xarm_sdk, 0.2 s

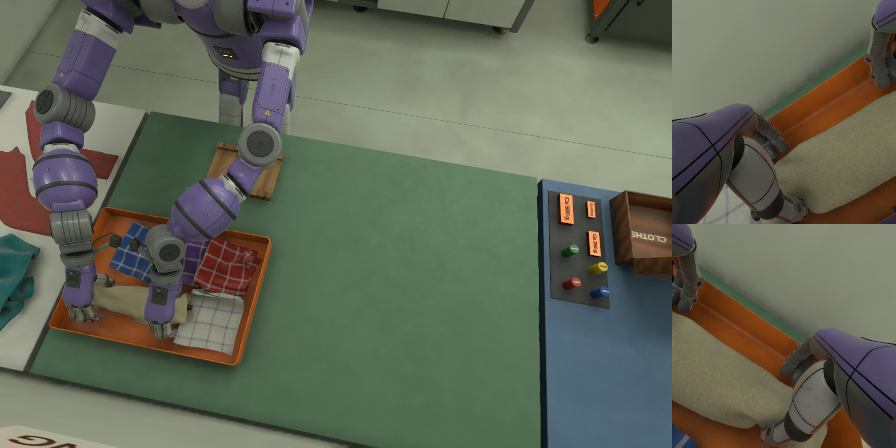R 733 -140 26, 9 3 -100, 100 0 9, 61, tips 15 8 125, 21 84 126, 4 84 125, -12 85 122. L 733 25 27, 9 -4 -100, -100 0 -9, 61, tips 15 -9 124, 21 -84 126, 4 -84 125, -13 -85 122. Base. Camera 805 435 971, -37 -5 -93, -18 98 2
right.set_servo_cartesian([732.6, -140.2, 26.4, 174.7, -1.9, 90.1])
right.set_gripper_position(539)
right.move_thumb(15.0, 8.5, 125.0)
right.move_index(20.9, 84.4, 125.6)
right.move_middle(4.3, 84.3, 124.8)
right.move_ring(-12.4, 85.1, 121.5)
left.set_servo_cartesian([732.9, 24.5, 26.5, -174.8, -2.0, -90.4])
left.set_gripper_position(536)
left.move_thumb(15.1, -8.7, 124.5)
left.move_index(21.0, -84.3, 125.7)
left.move_middle(4.2, -84.1, 125.1)
left.move_ring(-12.6, -84.5, 121.9)
base.move(0.0, 0.0, 0.0)

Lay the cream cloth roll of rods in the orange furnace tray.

right.set_servo_cartesian([734.6, -140.1, 25.4, 174.6, -1.9, 90.2])
right.set_gripper_position(526)
right.move_thumb(15.5, 10.3, 125.3)
right.move_index(21.4, 84.0, 125.1)
right.move_middle(4.4, 84.4, 124.8)
left.set_servo_cartesian([734.5, 24.1, 26.3, -174.7, -2.0, -90.4])
left.move_thumb(15.1, -8.4, 123.7)
left.move_index(21.1, -84.5, 125.7)
left.move_middle(4.2, -84.2, 125.1)
left.move_ring(-12.6, -84.6, 121.8)
base.move(0.0, -0.1, 0.0)
